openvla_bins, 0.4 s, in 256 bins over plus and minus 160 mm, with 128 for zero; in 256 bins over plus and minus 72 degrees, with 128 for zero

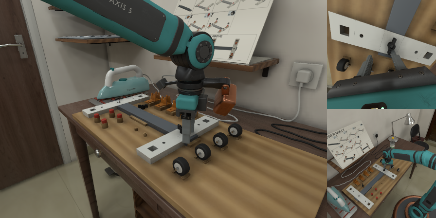R 71 68 536, 2 92 38, 30 -37 88, 52. Camera 1084, -2 -92 -38

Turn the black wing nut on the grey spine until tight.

100 128 131 128 128 128 120
